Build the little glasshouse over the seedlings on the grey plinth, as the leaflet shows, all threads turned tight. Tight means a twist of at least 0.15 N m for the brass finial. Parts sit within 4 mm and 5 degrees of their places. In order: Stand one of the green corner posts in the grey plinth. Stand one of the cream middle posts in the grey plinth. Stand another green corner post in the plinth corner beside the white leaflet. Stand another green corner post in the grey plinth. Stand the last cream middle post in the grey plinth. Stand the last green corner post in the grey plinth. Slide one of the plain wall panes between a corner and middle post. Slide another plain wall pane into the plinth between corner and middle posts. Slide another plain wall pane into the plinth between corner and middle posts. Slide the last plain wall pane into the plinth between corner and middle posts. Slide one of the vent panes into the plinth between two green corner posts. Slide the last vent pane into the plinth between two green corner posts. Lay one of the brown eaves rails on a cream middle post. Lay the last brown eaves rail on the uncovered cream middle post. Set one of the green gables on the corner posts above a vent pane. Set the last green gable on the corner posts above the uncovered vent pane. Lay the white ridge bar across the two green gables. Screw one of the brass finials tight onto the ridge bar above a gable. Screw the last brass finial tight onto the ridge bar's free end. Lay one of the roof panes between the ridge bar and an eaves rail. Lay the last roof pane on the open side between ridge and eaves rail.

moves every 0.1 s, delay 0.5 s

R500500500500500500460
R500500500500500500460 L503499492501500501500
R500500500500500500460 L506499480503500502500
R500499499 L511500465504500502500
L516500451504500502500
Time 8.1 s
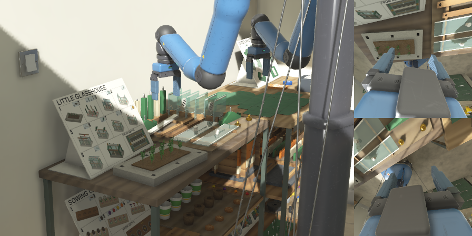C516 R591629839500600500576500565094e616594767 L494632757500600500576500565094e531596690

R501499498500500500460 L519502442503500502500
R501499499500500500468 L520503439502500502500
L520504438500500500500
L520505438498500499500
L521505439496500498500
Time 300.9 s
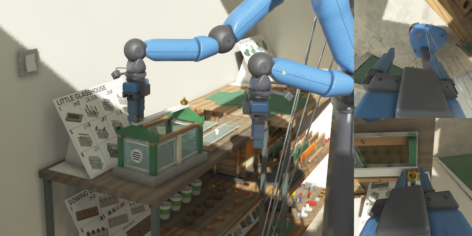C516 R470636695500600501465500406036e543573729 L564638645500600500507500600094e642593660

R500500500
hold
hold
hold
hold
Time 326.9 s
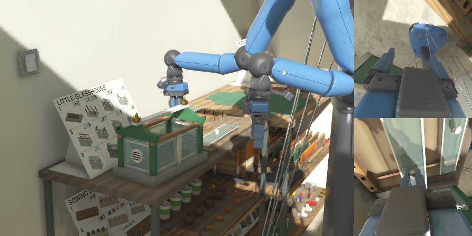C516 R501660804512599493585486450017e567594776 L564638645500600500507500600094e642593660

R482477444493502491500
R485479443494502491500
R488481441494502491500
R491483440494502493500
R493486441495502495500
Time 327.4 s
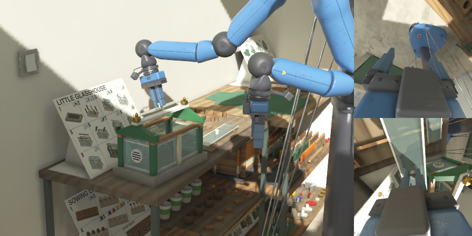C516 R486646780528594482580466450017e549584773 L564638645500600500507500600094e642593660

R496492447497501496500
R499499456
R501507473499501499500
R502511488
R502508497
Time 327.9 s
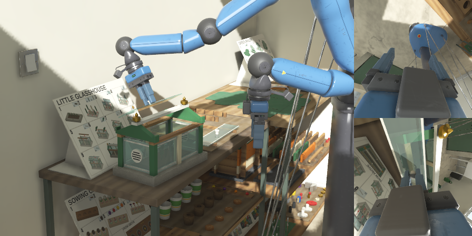C516 R479636748542586471571449452017e534570763 L564638645500600500507500600094e642593660

hold
hold
hold
R500500500
R501502499500499501500
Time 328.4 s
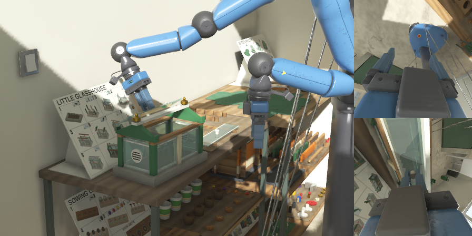C516 R480638731545584469568445452017e529563754 L564638644500600500507500600094e642593660

R501503499
R501504500
R501504500
R500504500501500502500
R500504499503500504500
R501504499503500505500
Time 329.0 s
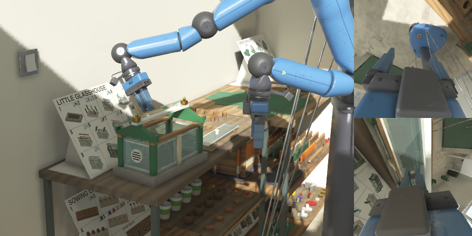C516 R480639731544584469569446452017e530564754 L564638644500600500507500600094e642593660

R501503500503500504500
R501503500503500504500
R501503500502500503500
R501503500501500502500
hold
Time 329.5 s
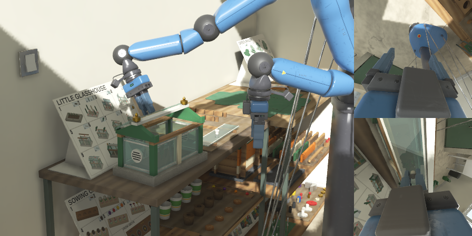C516 R480641731542586471571449451017e532567753 L564638645500600500507500600094e642593660

hold
R500500500500500500514
hold
hold
hold
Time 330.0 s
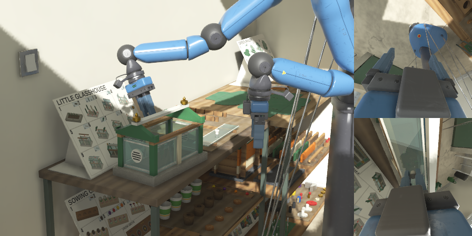C516 R480643731536590474574456449017e537574753 L564638645500600500507500600094e642593660

hold
hold
R500498500
R496490503
R493482507
R495479514501500503500
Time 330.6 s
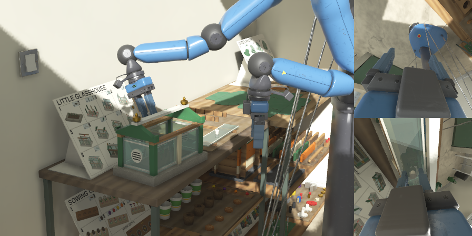C516 R480643731536590474574456449031e537574753 L564638645500600500507500600094e642593660

R499482521501501506500
R504489527501502511500
R508495529502503515500
R513498532503503517500
R522502540504501515500
R531508547506499512500
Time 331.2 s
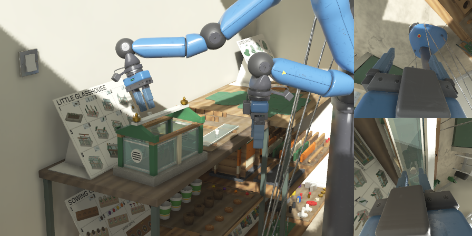C516 R478636734534591475575458449031e538575754 L564638644500600500507500600094e642593660

R536513549508498508500
R539516547508497503500
R542519545507497500500
R544521542506497497500
R546523539505497495500
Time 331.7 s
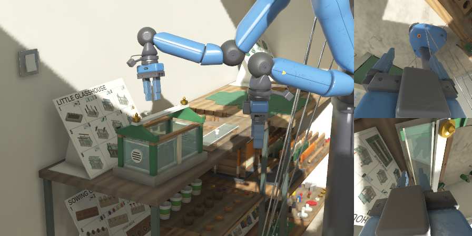C516 R484633752508597478581481445031e558591761 L564638645500600500507500600094e642593660

R546524537504497494500
R547525536503497496500
R547527534503498500500
R547528531503498503500
R546529528504498504500
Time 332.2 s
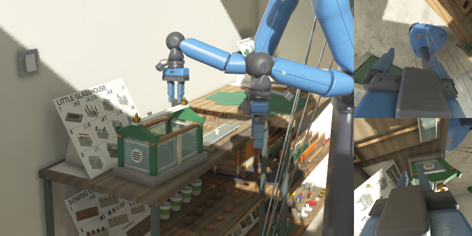C516 R506642777502600491585493447031e580601765 L564638645500600500507500600094e642593660

R542530523504499504500
R535529517503499503500
R521525509502499502500
R509520504
R502512501
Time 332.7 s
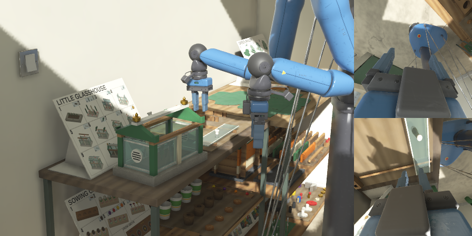C516 R533658798504600497587495451031e603605760 L564638645500600500507500600094e642593660

hold
hold
hold
R501507500
R501515500499500500500
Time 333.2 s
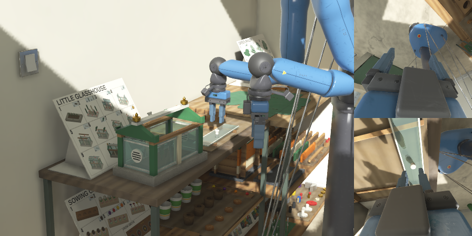C516 R546671804500600500588500452031e609605756 L565638645500600500507500600094e642593660

R500519500
R499520500
R499515500
R500508500
R500503500
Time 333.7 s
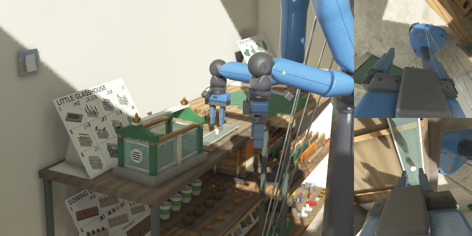C516 R546673804500600501588500452031e609605756 L565638645500600500507500600094e642593660

R500501500
hold
R500500500500500500470
hold
hold
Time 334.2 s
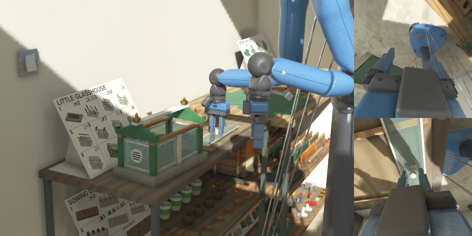C516 R546682804500600500588500452031e608605757 L564638645500600500507500600094e642593660

hold
hold
hold
R500499500
R500496500
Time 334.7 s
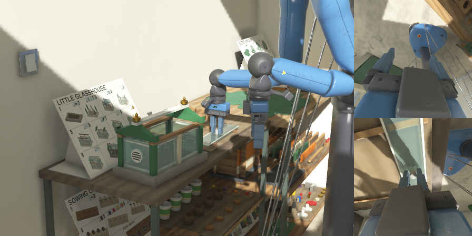C516 R546682804500600500588500452018e608605757 L564638645500600500507500600094e642593660

R500492500
R500488500
R500486500
R501489500
R500494500
R500497500
hold
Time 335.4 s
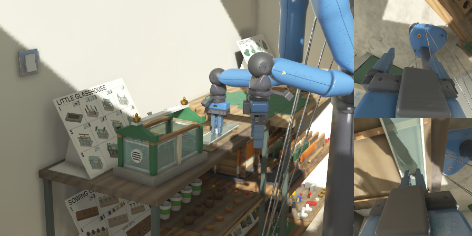C516 R546680804500600500588500452017e608605757 L564638645500600500507500600094e642593660

R500500500
hold
R500498500
R501487499
R502473497
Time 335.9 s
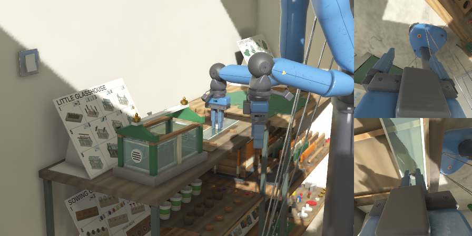C516 R546675804500600500588500452017e609605756 L564638645500600500507500600094e642593660

R505458490
R509448483
R510447473500500500500
R509450463
R504457455501501503500
R497466449503501506500
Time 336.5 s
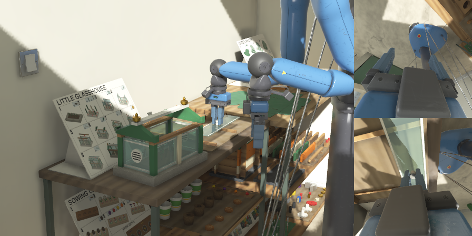C516 R547667803500600500588500452017e612605754 L564638645500600500507500600094e642593660

R490475448505502509500
R485483449505502511500
R479489451505502511500
R474493453506503512500
R470495453507503513500
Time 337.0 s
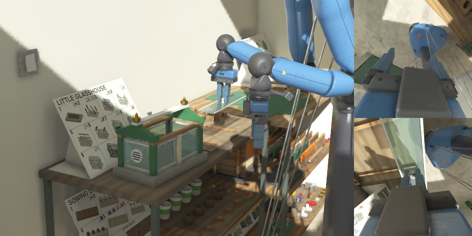C516 R550642787497600502587503451017e621603751 L564638645500600500507500600094e642593660

R464497451507502513500
R460499449507502513500
R457501449507503513500
R456502451506502511500
R454502453504501507500
